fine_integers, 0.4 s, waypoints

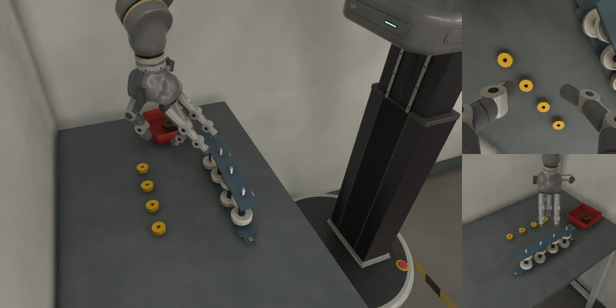R 633 -38 134, -1 0 -100, -79 61 1, 51, tips 0 -38 176, 30 125 157, 0 36 178, -30 124 157. Base. Camera 725 641 629, -29 -72 -63, -94 35 2
63312,-3763,13403,13912,-28125,-78,5066,0,-3793,17557,3034,12503,15668,0,3603,17808,-3034,12419,15742,0,0,0

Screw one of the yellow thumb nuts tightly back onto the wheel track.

68313,-7749,8467,10322,-29643,-42,5098,0,-3773,17550,3034,12414,15764,0,3641,17797,-3034,12485,15736,-6,-1,4
